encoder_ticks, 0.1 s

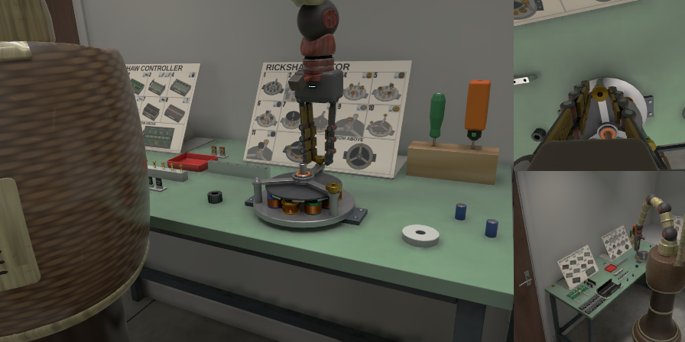R joints 69 35 41 81 0 23 -25, 235 -526 94, 0 0 -100, -70 -72 0, 33. Torso joints 408. Base. Camera -624 -291 361, 94 -10 -32, -13 -99 -5
2831,2446,2514,2965,2051,2310,1765,33,408,0,0,2048

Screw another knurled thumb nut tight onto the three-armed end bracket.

2829,2446,2514,2965,2037,2309,1467,33,408,0,0,2048
